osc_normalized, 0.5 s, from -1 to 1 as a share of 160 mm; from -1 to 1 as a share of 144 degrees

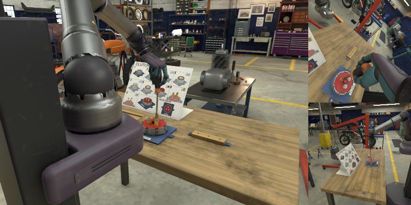R 531 167 241, 1 1 -100, 20 -98 -1, 25, tips 16 27 124, 24 66 125, 6 67 125, -10 43 56, -22 42 51. Base. Camera -222 -419 489, 73 59 -34, 63 -78 0

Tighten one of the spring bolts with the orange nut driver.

[-0.003, 0.001, -0.002, 0.002, 0.002, -0.425, 0.80, -0.010, -0.006, 0.000, -0.006, 0.000, 0.005, 0.000, 0.000, 0.000, 0.000, 0.000, 0.000, 0.000, 0.000, 0.000, 0.000, 0.000, 0.000]
